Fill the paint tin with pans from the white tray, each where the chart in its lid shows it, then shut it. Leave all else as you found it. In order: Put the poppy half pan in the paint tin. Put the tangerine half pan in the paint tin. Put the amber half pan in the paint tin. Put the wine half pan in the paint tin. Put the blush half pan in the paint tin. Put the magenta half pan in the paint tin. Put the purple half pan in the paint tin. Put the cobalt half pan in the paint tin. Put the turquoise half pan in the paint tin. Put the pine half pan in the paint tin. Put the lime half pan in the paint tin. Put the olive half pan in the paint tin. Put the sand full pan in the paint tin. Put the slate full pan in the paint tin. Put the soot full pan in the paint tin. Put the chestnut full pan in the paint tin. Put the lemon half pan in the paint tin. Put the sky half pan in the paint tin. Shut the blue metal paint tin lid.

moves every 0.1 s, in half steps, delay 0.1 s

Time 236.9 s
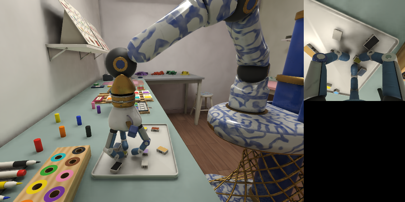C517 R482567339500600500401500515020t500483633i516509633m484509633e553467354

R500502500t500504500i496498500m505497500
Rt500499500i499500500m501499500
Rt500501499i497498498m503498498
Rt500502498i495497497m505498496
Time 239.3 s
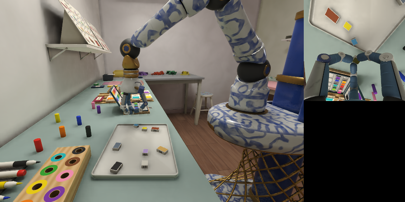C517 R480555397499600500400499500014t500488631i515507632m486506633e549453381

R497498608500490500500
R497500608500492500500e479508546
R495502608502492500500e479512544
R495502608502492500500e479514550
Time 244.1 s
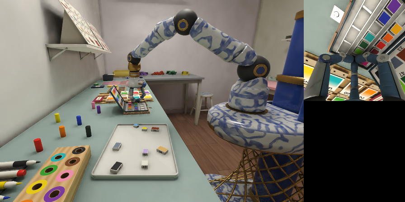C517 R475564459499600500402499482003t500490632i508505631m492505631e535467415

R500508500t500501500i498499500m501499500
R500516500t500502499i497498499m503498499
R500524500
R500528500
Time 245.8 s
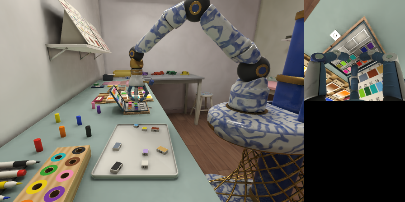C517 R482558436499600500419499441030t500477633i520511633m480512633e545454404

R516496439500462500500
R516496439500462498500
R516496441498462498500
R516498441498462500500
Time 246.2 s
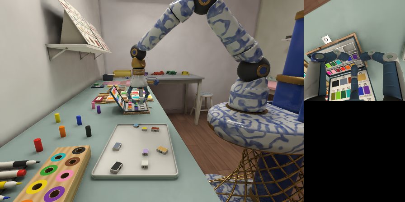C517 R485557425499600501436500423030t500477633i520511633m480512633e549450400

R516498443500462500500
R516498443500462500500
R514498443500462498500
R516500445500462498500e512492481
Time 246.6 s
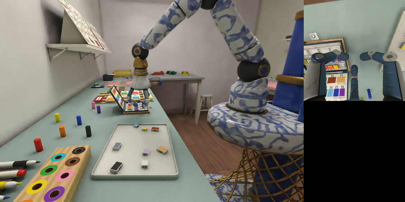C517 R488557412499600500463500407030t500477633i520511633m480512633e553447397

R514500445500462500500e514492481
R516500445500460500500e514492485
R516500445500460500500e513492487
R516500443498462500500
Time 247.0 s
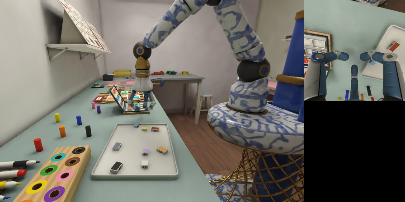C517 R491557400499600500490500400030t500477633i520511633m480512633e556445394

R514502443498462500500
R516502443500462498500
R516502443500462500500
R516500443500462500500
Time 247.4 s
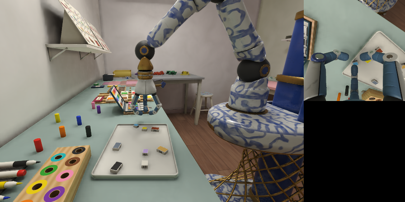C517 R494557390499600500514500401030t500477633i520511633m480512633e558444391

R516502441500462500500
R516504441500462500500
R516504439498462500500
R517504437498462498500
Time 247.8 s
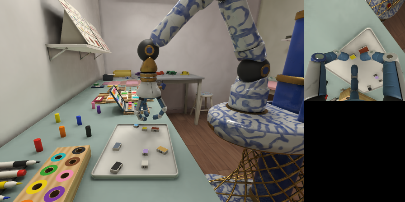C517 R498558376499600500544500410030t500477633i520511633m480512633e560443388

R517504433500462498500
R517506431500462500500
R520508430500462500500
R520510428500462500500e501506470
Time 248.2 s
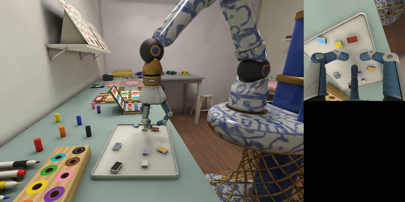C517 R501559364500600500564500423030t500477633i520511633m480512633e560444384

R520512428500468500500
R519514432498476500500
R515514449498486500500
R509512469
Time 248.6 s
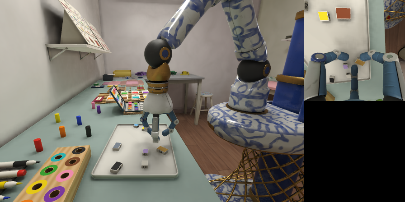C517 R505562349500600500579500439030t500477633i520511633m480512633e559446378

R504510482
R501506492
R500504498
hold
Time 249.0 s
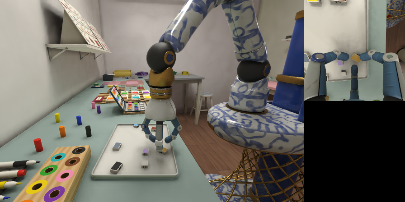C517 R506564346500600500580500439030t500477633i520511633m480512633e558447377

R500500500
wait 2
R498506500
R494514499
R494516499
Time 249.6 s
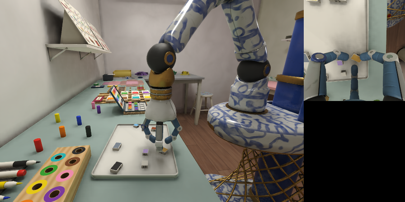C517 R506565345500600500580500439030t500477633i520511633m480512633e557448377

R498512500t500503500i498499500m502498500
R502506500t500505500i496498500m504497500
R502504500t500505500m504497500
Rt500504500i496497500m505498500
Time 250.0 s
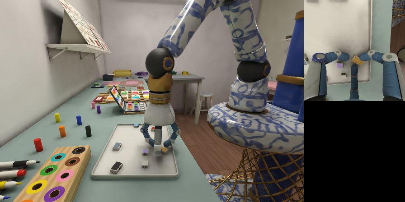C517 R505567345500600500580500439024t500480633i518510633m482510633e556449376

Rt500503500i496498500m504498500
Rt500499500i499499499m502499499
Rt500500499i496498497m504498497
Rt500501498i495498496m505498496
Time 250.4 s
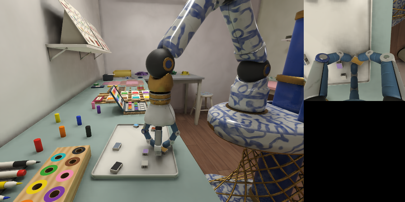C517 R505567345500600500580500439020t500483632i516509633m484508633e556449376

hold
Rt500501499
hold
R500496500
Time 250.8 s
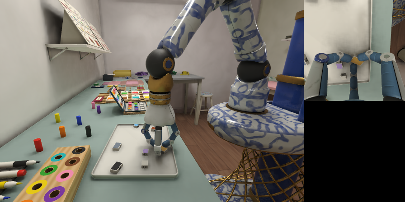C517 R505567345500600500580500439018t500484631i517508632m484507632e556449376

R500484504
R497470512500502500500
R492462541500508500500
R486462571500516500500
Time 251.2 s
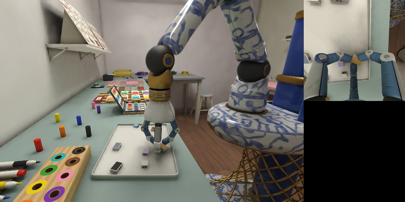C517 R505562349500600500578500438018t500484631i517507632m484507632e559446379

R482468595500522500500
R479476606500526500500
R478484610502530500500
R478488610502532500500e503492530
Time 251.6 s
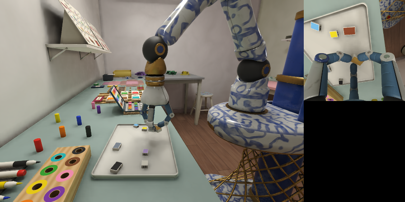C517 R501557367499600499568500426018t500484631i517507632m484507632e561442389

R478490610502532500500e499496530
R478492610500532500500e495500532
R478496612500532500500
R478498610500532500500
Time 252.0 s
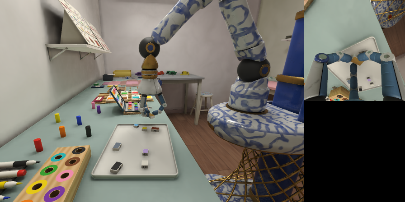C517 R496555393499600499546500411018t500484631i517507632m484507632e560442395

R476502610502532500500
R478504612502530500500
R478508610502528500500
R479512604502526500500
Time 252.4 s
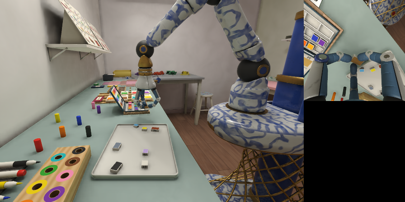C517 R492556413499600500528500404018t500484631i517507632m484507632e555445403

R482518591500520500500
R486520575500514502500
R491520551502508502500
R495518530
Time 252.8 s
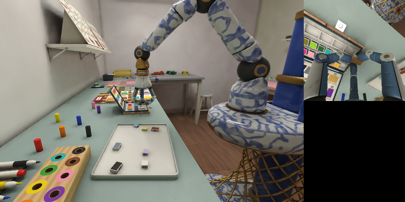C517 R488560432499600500515500401018t500484631i517507632m484507632e550449410

R497514512
R499510506
hold
hold
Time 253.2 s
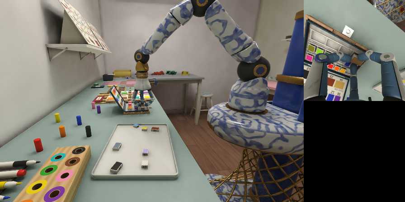C517 R488562434499600501515501401018t500484631i517507632m484507632e549451411

R500500498
hold
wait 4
R500502500
R498506498500496500500
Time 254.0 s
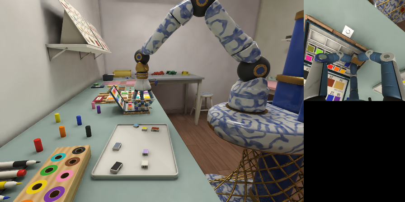C517 R488562434499600501515501401018t500484631i517507632m484507632e549451411

R498508498
R498508500
R500508500
R500508500
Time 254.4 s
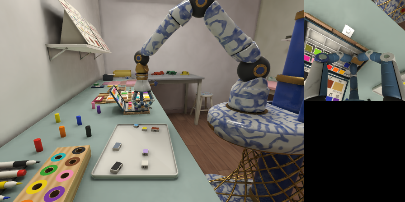C517 R487564434499600501517501401018t500484631i517507632m484507632e548451411

R500506500
R500504500
hold
hold
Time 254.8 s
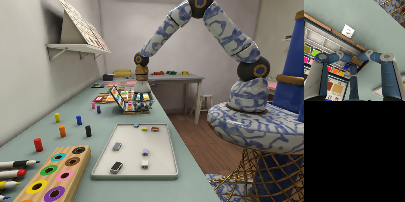C517 R487565434499600501517501401018t500484631i517507632m484507632e548452411

hold
Rt500499500i496500498m504500498
Rt500497501i498501499m501502499
R500500500t500496501i501503500m499503500
Rt500496502i502503501m498504501
Ri502503501m498503501
hold
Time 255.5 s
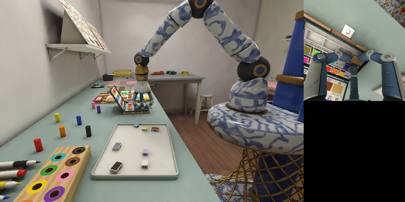C517 R487565434499600501516501401025t500479633i518510632m483510632e548452411

R500496498
R501490494t500502500i499500500m501500500e503494490
R501488490t500506500i496497500m504497500e505494488
R501492488e505496492
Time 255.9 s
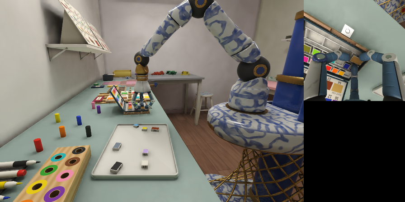C517 R487564433499600501517501401025t500480633i518511633m482511633e548451410

R501498492t500505500i496497500m504497500e502498496
Rt500504500i495498500m505497500e500498498
Rt500504500i495498500m505498500
Rt500504500i495498500m505498500
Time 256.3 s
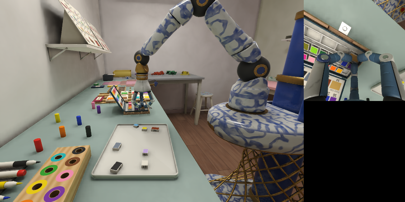C517 R488563431499600501516501401011t500487633i512507633m488507633e548451409

R500500500t500501499i498499499m502499499
R500502500t500503498i495497497m505497497
Rt500501499i499499499m501499499
R500502500t500503499i497498498m504498498
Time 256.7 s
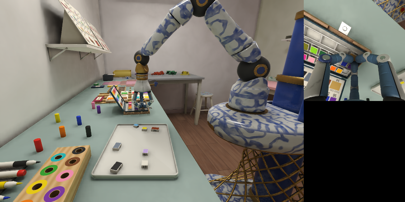C517 R488564431499600501516501401002t500490631i508505631m492505631e548451409

R500502500t500503499i497498498m503498498
R500504500t500500501i499500500m501500500
R500508500i501501502m498501502
R500516500
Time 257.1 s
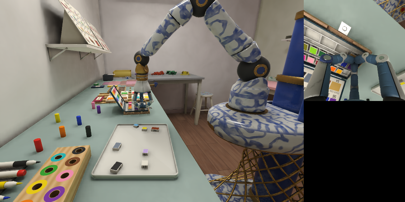C517 R488564431499600501516501401001t500492631i507504631m493504631e548451409

R500524500t500499501
R500528500
R500530500t500498502
Rt500498502i502501502m498500502
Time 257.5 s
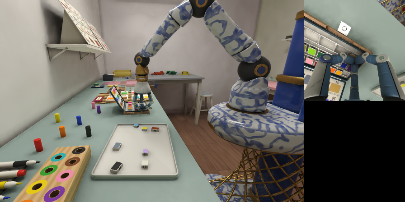C517 R487565431498600501516501401001t500492630i507504630m492505630e547452410

R502528500t500500502i499499501m501499501
Rt500501501i498499500m502498500
hold
R502526498498498498500i499499501m502498501
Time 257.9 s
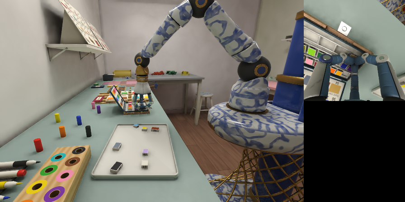C517 R487566431498600501517501401000t500492629i506504628m493505629e547452410

R502516498t500499502i501500502m500499501
R502500498498500498500t500493503i506503503m495502503
R498480484500504498500t500487504i512507504m489506504
R492460459500506500500t500486504i513507504m488507504
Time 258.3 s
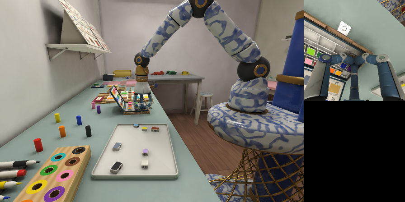C517 R487564430499600500516500401009t500486631i511506630m489506631e548451409

R487456428500508500500t500490502
R483468410500510498500
R481482399500510498500t500499500i502501500m498501500e502500446
R481490395500510500500e498504445
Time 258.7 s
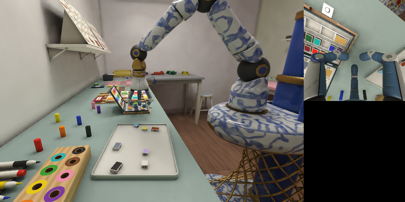C517 R484557410499600501509501400029t500477633i520511633m481511633e550449400

R481494393498512500500e495506449
R481498395498514500500e493510451
R481502395498512500500
R481502393500512500500
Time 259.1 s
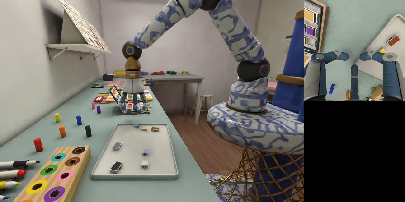C517 R480557388499600500500500400030t500477633i520511633m480512633e549451390

R481504395500512500500
R481508395500512500500
R481510397498510500500
R482512402498510500500
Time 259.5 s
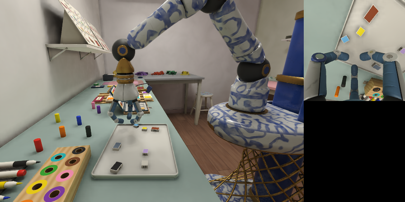C517 R476558369500600500492500400030t500477633i520511633m480512633e547456379

R485516414498508500500
R487516428500506500500
R490516447
R494514465
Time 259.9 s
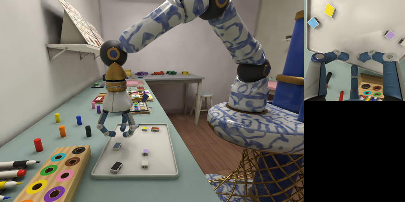C517 R474561354500600501488501401030t500477633i520511633m480512633e544463372

R496512481
R499510492
hold
hold
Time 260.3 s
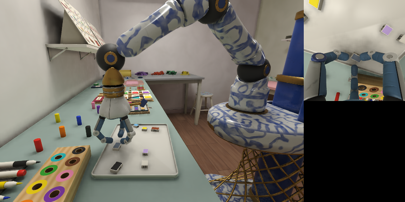C517 R473563351500600500488500401030t500477633i520511633m480512633e543465371

hold
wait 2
R498508502500502500500
R496516504
R496518504
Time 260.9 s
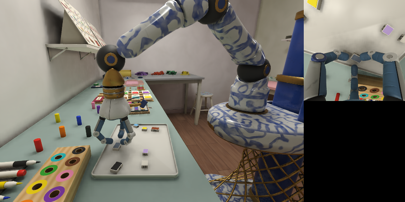C517 R473565351500600500487500401030t500477633i520511633m480512633e542466371

R498512502t500504500i498499500m503498500
R500506502t500506500i496498500m505497500
R500504500i496498500
R500502500t500504500i496498500m505497500
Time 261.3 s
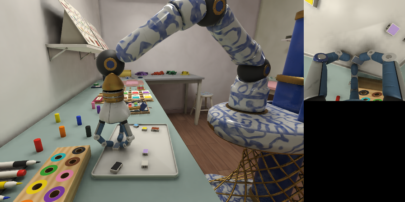C517 R472567351500600500487500401020t500483633i517510633m484509633e542467371

Rt500499500i499500500m501499500
Rt500500498i497499498m503498497
Rt500501498i495498497m505498496
hold
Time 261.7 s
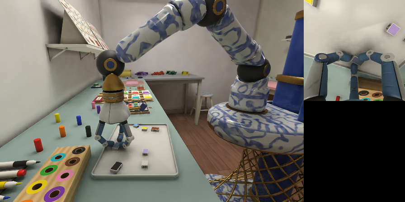C517 R472567351500600500487500401019t500483631i517509633m484507632e542467371

Ri495498497
hold
hold
hold
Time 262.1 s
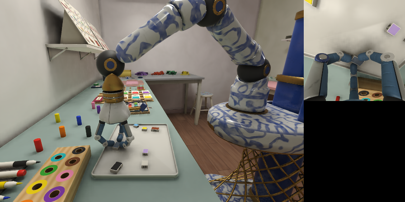C517 R472567351500600500487500401018t500484631i517508632m484507632e542467371

hold
R502486504
R503470512
R506462541498498500500e516470518
R509464571500496500500
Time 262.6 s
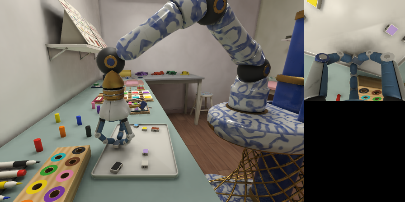C517 R473563353500600500487500401018t500484631i517508632m484507632e544463373

R512468596500492500500
R513474604500492500500
R514482610500490500500
R514486610502490500500
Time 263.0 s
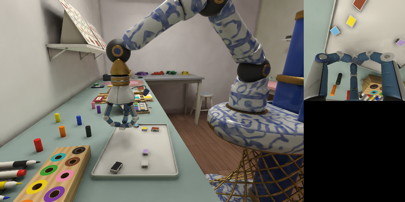C517 R476557376499600499493499400018t500484631i517508632m484507632e547455383

R514490610502490500500
R512492610500490500500
R512494612500490500500
R514496612500490500500
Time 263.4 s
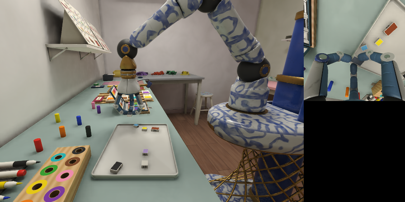C517 R478555396499600499500499400018t500484631i517508632m484507632e548451394

R514498610502490500500e502494542
R514500610502490500500e500498540
R514502610502490500500
R514504612500490500500
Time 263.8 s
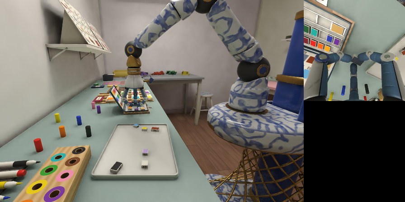C517 R481555419499600500507500400018t500484631i517508632m484507632e549450404

R513508608500492500500
R513514604500492500500
R511516590502494500500
R510518573502496500500
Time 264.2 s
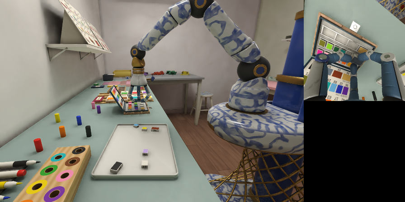C517 R484558442499600499513500401018t500484631i517508632m484507632e547453415

R507518549
R503518528
R501514512
R502510504
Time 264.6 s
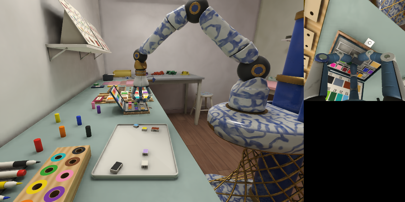C517 R485561451499600500515500401018t500484631i517508632m484507632e546455419

hold
hold
R500500500
hold
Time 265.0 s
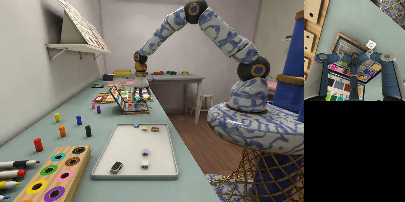C517 R485562451499600500515501401018t500484631i517508632m484507632e546455419

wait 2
R500502500500498500500
R500506500500494500500
R502508502
R502508502
